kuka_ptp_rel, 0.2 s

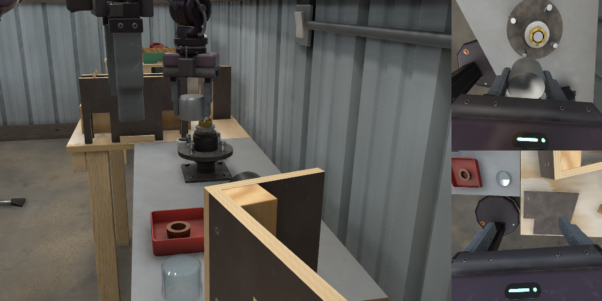R joints -5 135 21 118 -76 45 126, 390 -323 300, 0 0 -100, 14 -99 0, 110. L joints 124 33 -124 99 -71 25 -139, 504 174 168, 0 0 -100, 93 -36 0, 56. Torso joints 703. Base. Camera 414 -759 382, 16 94 -31, 99 -17 1

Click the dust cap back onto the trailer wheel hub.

L: PTP_REL {A1 1.24, A2 0.75, A3 -1.90, A4 -4.40, A5 -1.38, A6 2.00, A7 -5.88}
L: GRIP(43.8)
